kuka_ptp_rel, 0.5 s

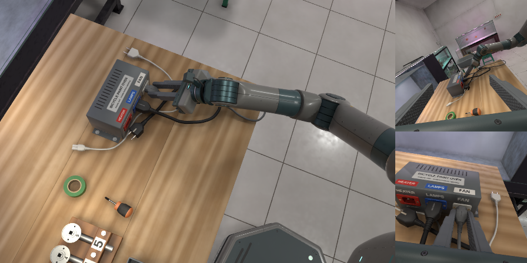R joints 29 33 -30 99 -159 57 26, 774 -282 62, 80 11 -59, 14 -99 0, 26. L joints 20 27 19 116 -80 88 -55, 551 243 307, 35 -92 -16, -91 -29 -31, 128. Torso joints 782. Camera 480 139 1073, 10 -34 -93, -87 -49 9

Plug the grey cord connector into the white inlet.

R: PTP_REL {A1 2.02, A2 -1.27, A3 -0.59, A4 -3.59, A5 0.62, A6 -1.07, A7 -1.30}
R: GRIP(15.8)
L: PTP_REL {A1 0.20, A2 -0.03, A3 -0.22, A4 -0.53, A5 -0.17, A6 0.01, A7 -0.24}
